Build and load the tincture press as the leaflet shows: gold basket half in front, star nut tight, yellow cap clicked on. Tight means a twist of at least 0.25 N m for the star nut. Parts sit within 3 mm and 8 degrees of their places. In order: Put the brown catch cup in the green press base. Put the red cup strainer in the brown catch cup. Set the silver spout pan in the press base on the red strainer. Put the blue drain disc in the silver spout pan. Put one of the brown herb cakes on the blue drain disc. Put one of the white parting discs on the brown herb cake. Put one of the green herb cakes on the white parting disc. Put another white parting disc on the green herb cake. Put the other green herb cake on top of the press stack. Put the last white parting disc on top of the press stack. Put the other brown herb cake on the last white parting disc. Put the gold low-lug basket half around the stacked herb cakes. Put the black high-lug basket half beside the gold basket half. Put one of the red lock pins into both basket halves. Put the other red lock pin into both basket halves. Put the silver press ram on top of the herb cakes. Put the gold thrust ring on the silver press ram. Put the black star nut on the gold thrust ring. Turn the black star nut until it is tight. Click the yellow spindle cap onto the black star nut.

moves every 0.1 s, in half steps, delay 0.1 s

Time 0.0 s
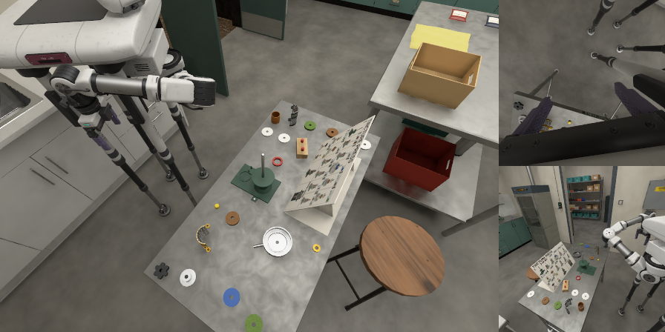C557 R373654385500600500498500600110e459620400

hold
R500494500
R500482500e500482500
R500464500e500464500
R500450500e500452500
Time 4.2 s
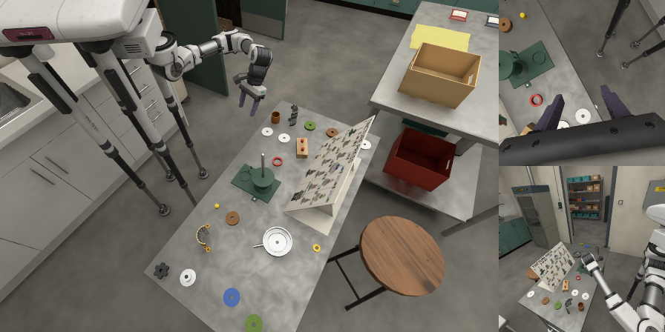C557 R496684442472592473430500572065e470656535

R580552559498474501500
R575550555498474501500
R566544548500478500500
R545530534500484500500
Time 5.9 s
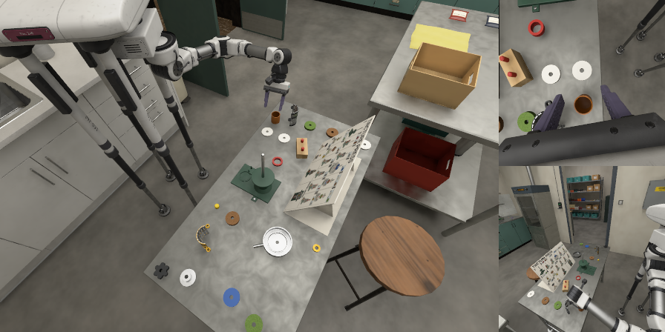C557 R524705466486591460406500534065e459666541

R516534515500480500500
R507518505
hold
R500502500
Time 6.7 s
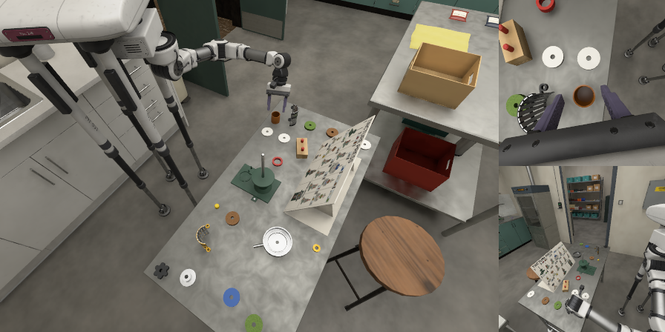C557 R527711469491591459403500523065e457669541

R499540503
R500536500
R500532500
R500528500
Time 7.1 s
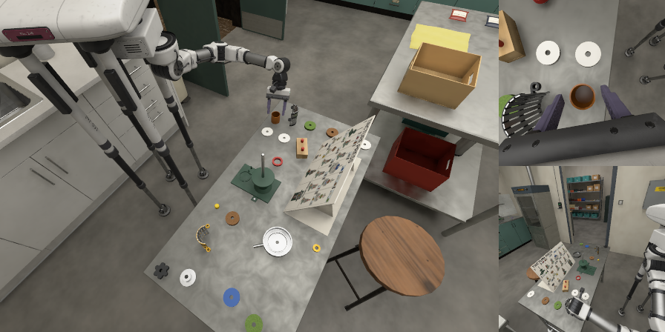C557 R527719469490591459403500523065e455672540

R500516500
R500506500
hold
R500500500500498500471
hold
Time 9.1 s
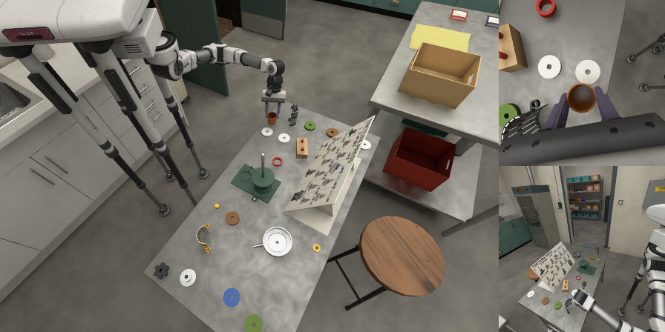C557 R519714456496591458401500511044e455673540

R439484403498476501500
R441488402498478501500e526516476
R441490402498478501500e536518465
R443492401500476500500e546516458
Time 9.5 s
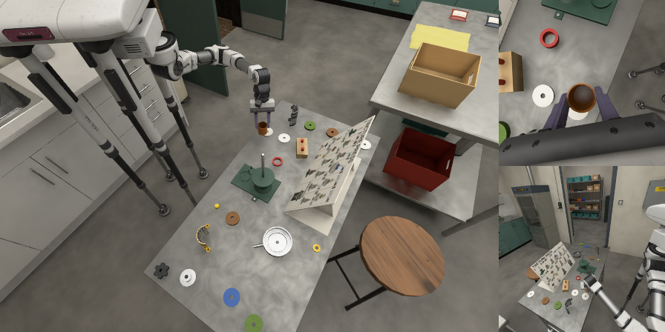C557 R506710436503591458400500494044e460675536

R444492403500476500500e554514447
R445494400500476500500e561518437
R447498399500476500500e565518424
R448500398500478500500e567518410
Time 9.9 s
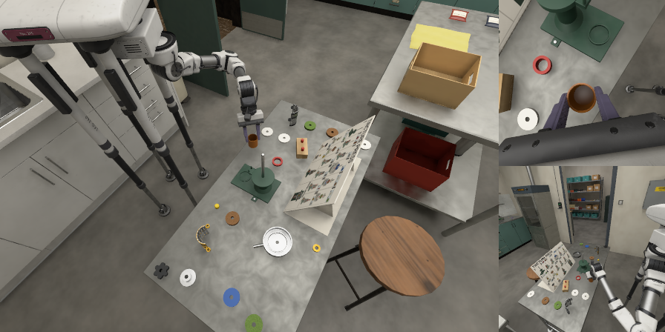C557 R495709415510591459403500477044e473679523

R453502398498478501500e564520398
R461508397498478501500e558520390
R473514402500478500500e549520390
R487518422500482500500
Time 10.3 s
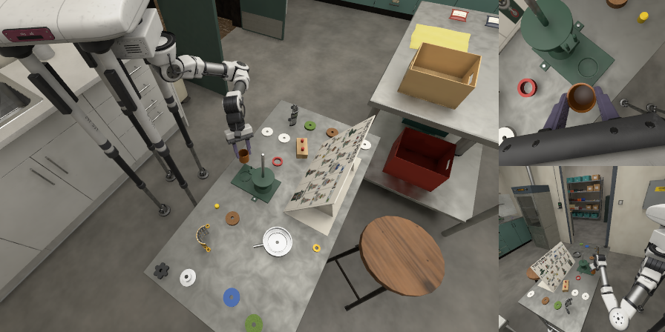C557 R486710394516591461408500462044e485682500

R503520447499486498500
R507514474
hold
hold
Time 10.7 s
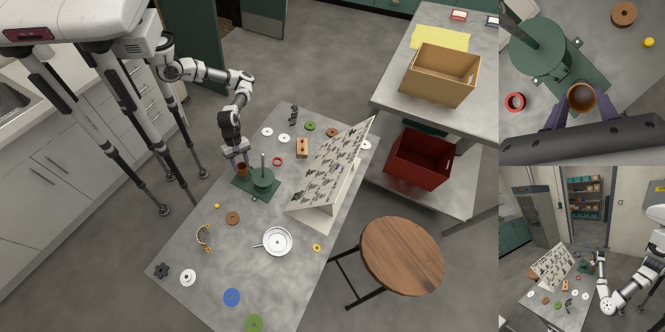C557 R485714384520591463411500455044e487684493

R500500500
R502500499
R508504494
R515506490
R514512493
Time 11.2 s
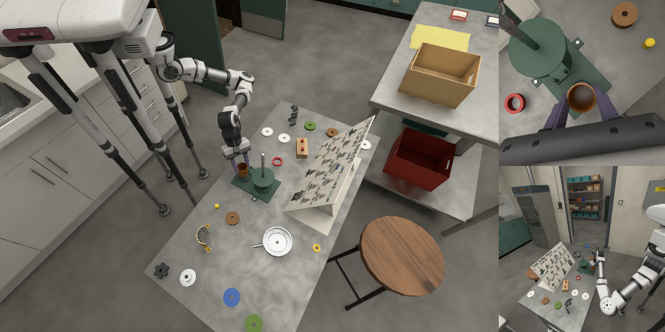C557 R486714384520591462411500455044e487684492

R509516496
R504518498498498501500
R502518499
R501518502
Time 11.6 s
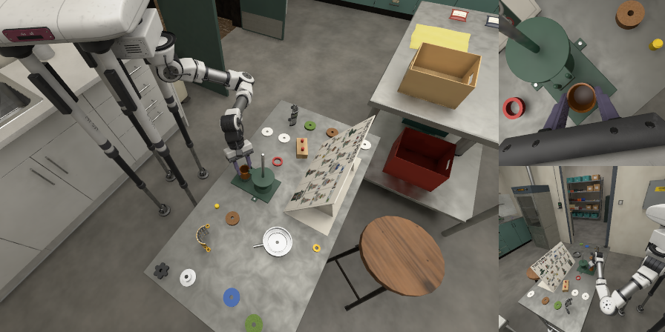C557 R488717383519590462411500454044e486686493

R500516500500500500514
R503512501502500499511
hold
R503504501
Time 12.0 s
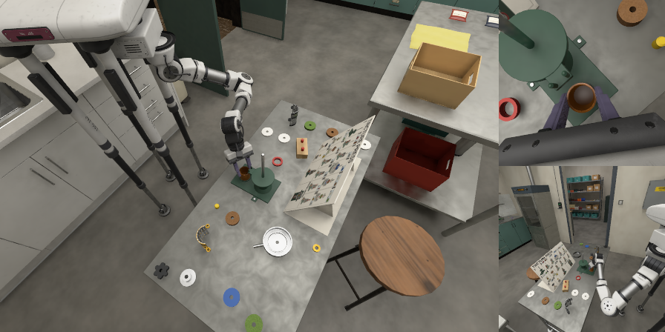C557 R488719383519590462411500454044e486686493

hold
hold
hold
hold
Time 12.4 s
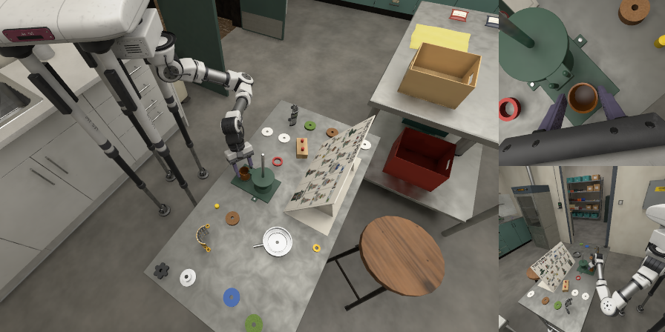C557 R488720383520591462411500454055e486686493

R500478500
R500456500500500500514
R506450508500498500500
R513462518500496500500
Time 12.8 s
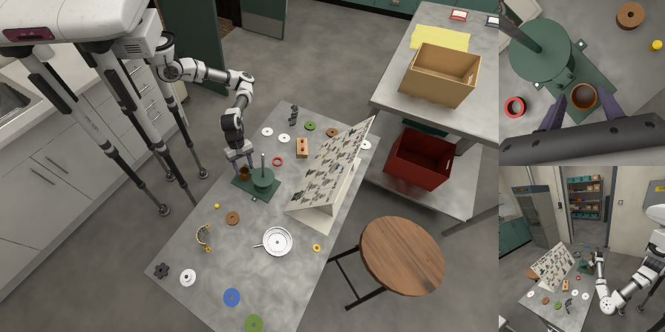C557 R489713383520591462411500454055e488683492

R533476540500490500500
R551486555500488500500
R567498565500486500500
R575508564500484500500
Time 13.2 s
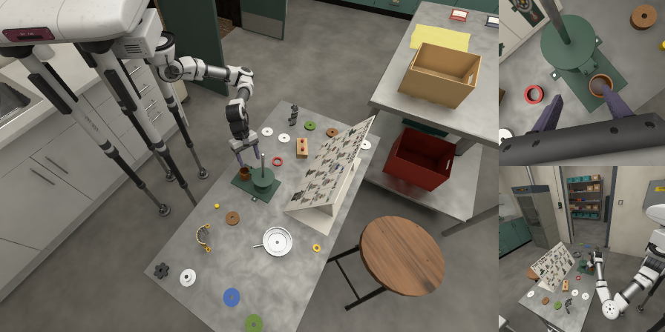C557 R498710393523590464415500447069e485681502

R582520556501484502500e473506544
R585526543500484500500
R586532525500486500500
R580534508500486500500
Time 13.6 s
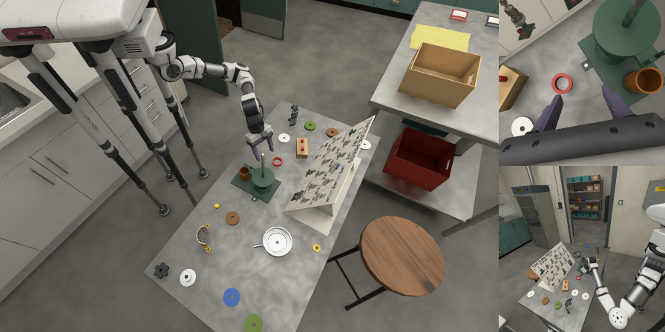C557 R515715402526591467422500438069e481682508

R566530495500488500500
R547522486499490498500
R526512490
R509504496
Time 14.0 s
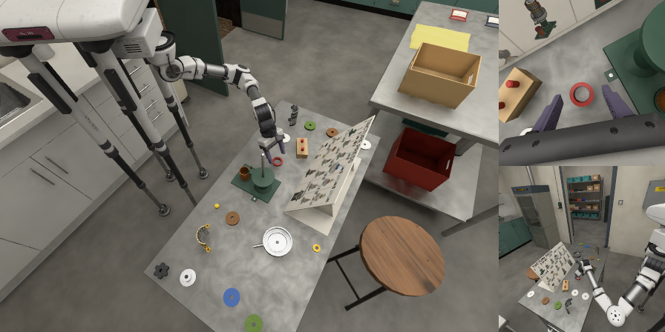C557 R526720401528591468426500433069e483683505

hold
hold
R500518500
R502534499
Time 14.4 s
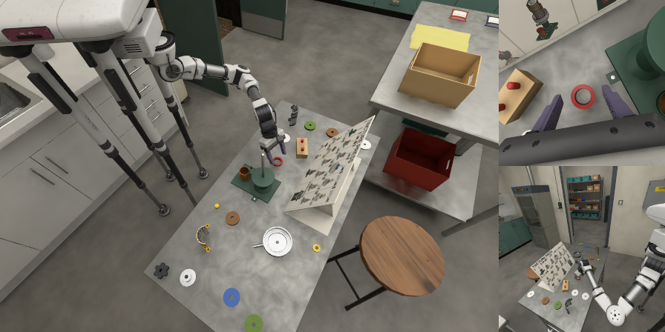C557 R526721401529590468426500433069e482683505

R502540499
R500532500
R501520502
hold
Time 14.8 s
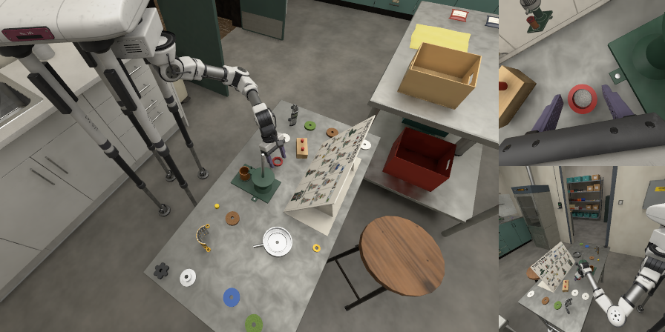C557 R526728401529590468426500433069e480686505

R500500500
R499498498500500500471
hold
R500500500
hold
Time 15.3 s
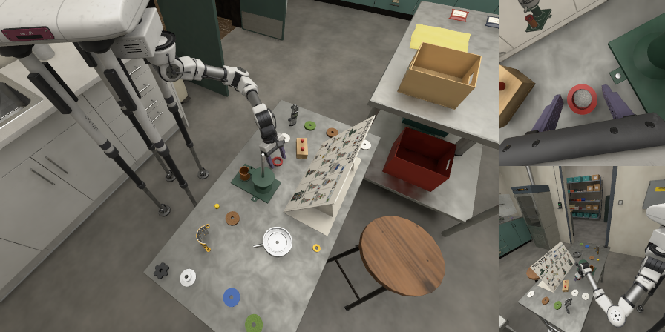C557 R526728401529590468426500433069e481686504

hold
hold
hold
hold
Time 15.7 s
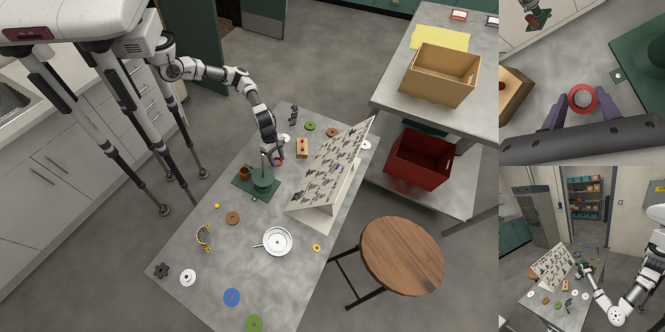C557 R526728401529590468426500433048e481686505

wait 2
R498482501
R493464499
R474452497
R450452493
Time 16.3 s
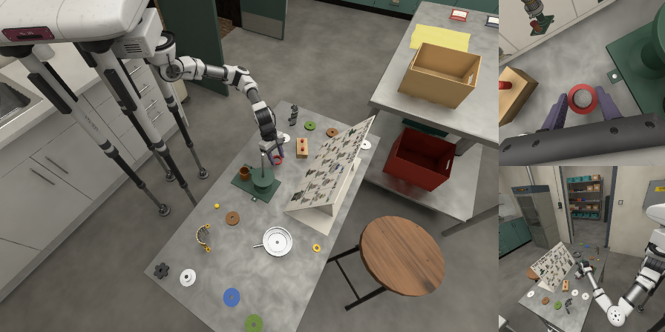C557 R524722401529590468426500433048e482684505

R430452489
R418454486e506498490
R412456483503500501500e510502484
R408462480
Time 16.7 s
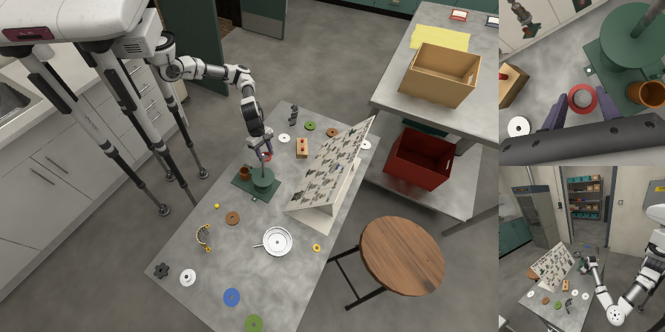C557 R508712398529590468426500433048e483683503

R407468474
R412474469
R427484464
R445496460
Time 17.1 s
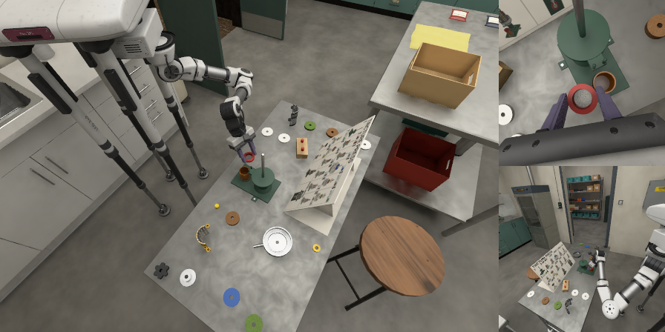C557 R490706392529591469426500433048e487683495

R470510461
R491518467
R501514479
hold
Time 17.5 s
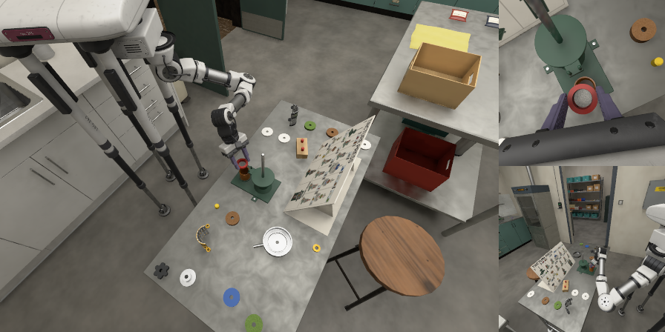C557 R487709385528591469426500433048e489683487

hold
hold
R506502490
R512506483
R510512484
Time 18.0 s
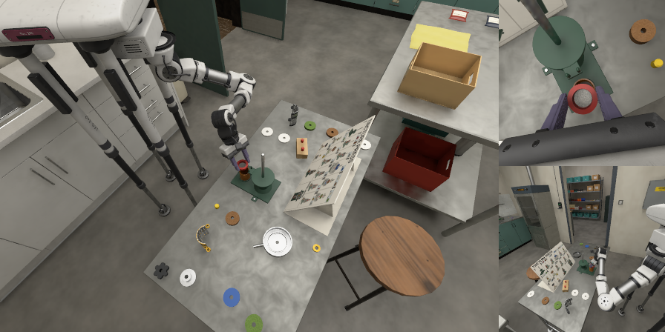C557 R487709384528591469426500433048e489683486

R506514490
R503518496497502499500
R502520499
R500520500500500500500
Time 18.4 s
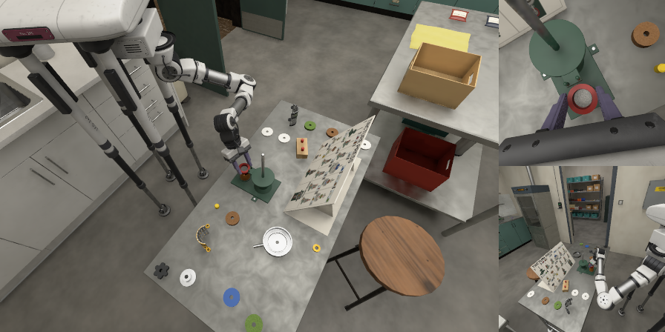C557 R489712382528590468426500433048e488685487

R500518500
hold
hold
R500504500500500500514
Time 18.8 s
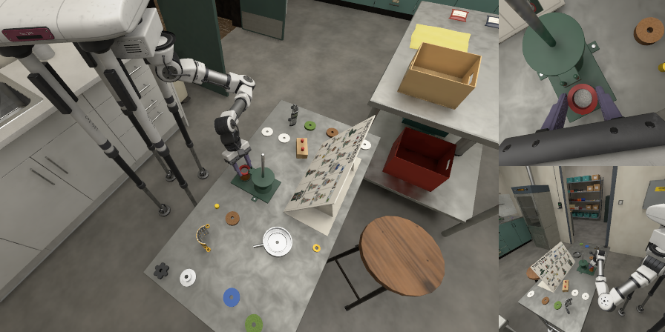C557 R489715382529590468426500433048e488685487

R500504500500500500510
hold
hold
hold
hold
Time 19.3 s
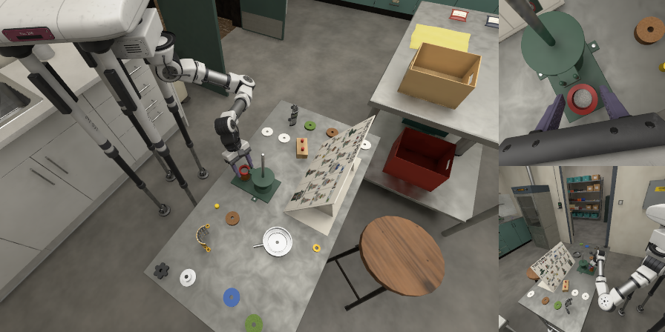C557 R489715382529590468426500433058e488686487

hold
hold
R499482503
R495466504500498500460e506494490
R482460509500494500500e507494488
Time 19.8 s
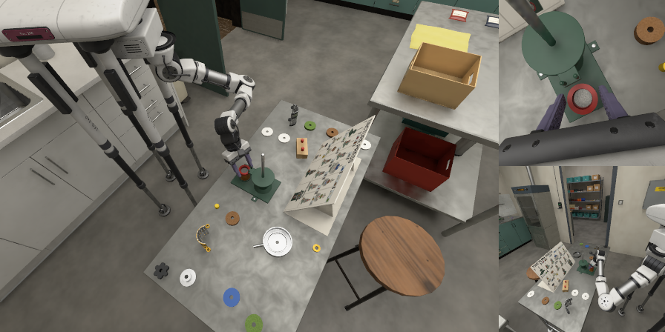C557 R488713383529590468426500433058e488685486

R470464508500488500500e516478483
R464460486499484498500e535446458
R467454458499480498500e548422425
R472454429499476498500e551402393
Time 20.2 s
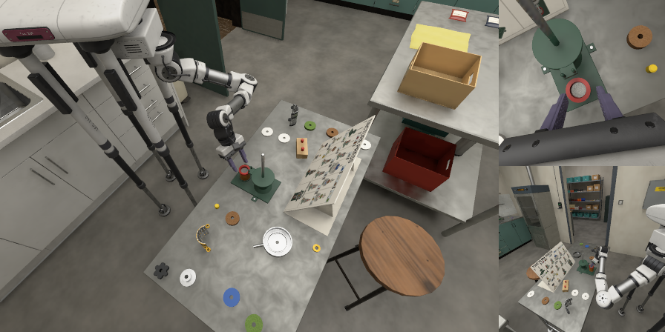C557 R483705381532590470432500426036e494676478

R479456410498474496500e542386375
R486460398498472496500e525384368
R491468393496472497500e502414370
R494480396496472497500e486434380
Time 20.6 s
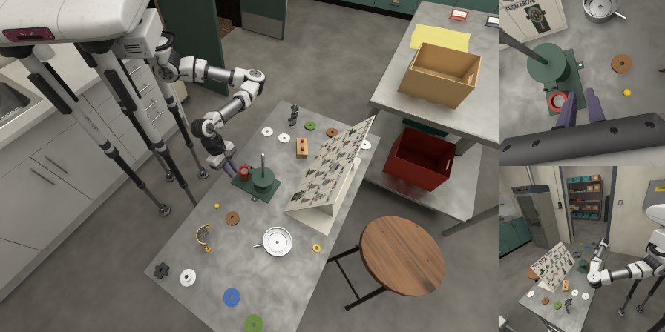C557 R479696363539589477448501415018e500654451

R496490404496474497500e477454393
R498506428498480496500
R500520453499486498500
R503518479
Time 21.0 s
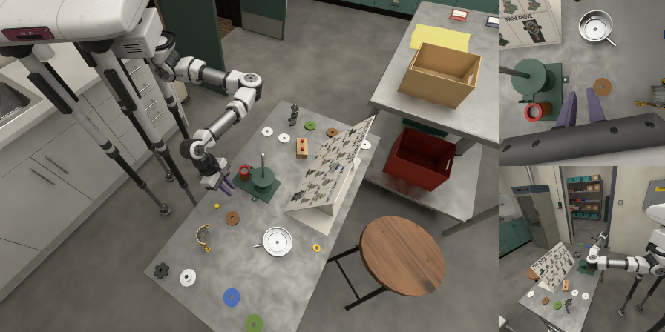C557 R478695345545588483463501407018e495649434

hold
hold
hold
B501500500
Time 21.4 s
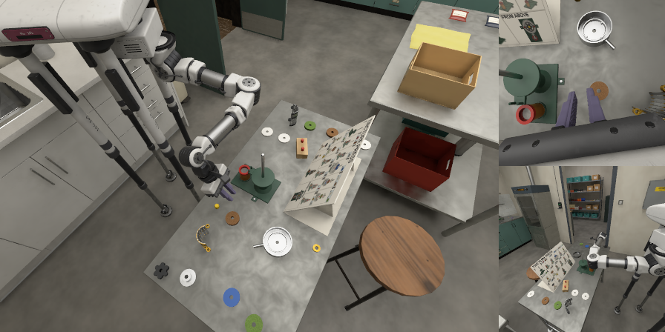C557 R478697344545588483464500407018e495649433

B509497500
B523492500
B538487500
B548484500
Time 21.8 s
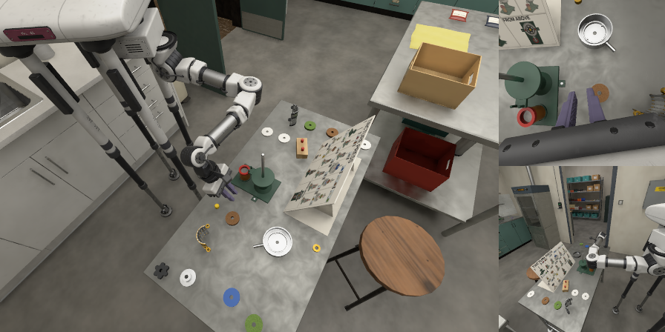C557 R483696342545588483464500407018e503649431

B550484500
R498500501 B545485500
B534489500
B518494500
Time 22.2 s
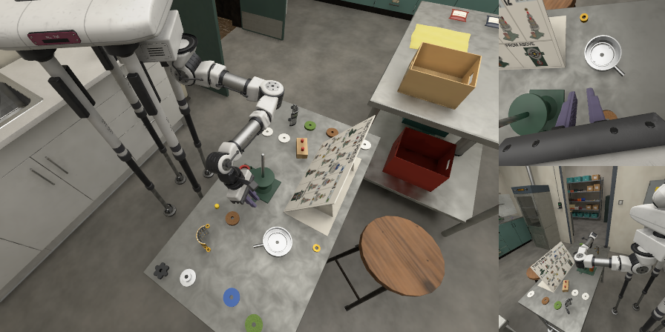C557 R504697336545588483464500407018e522649425

hold
hold
hold
hold
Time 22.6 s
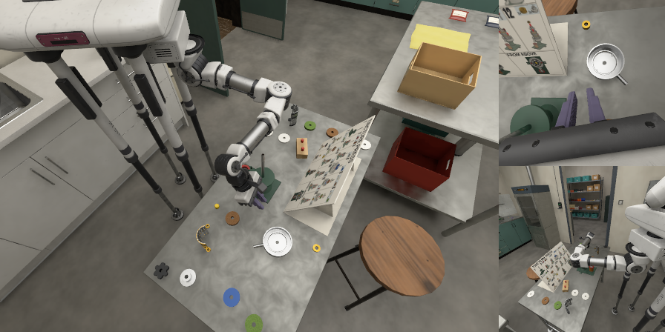C557 R506697335545588483464500407018e523649424

hold
hold
R503492488500498500500
R509488473500494500500
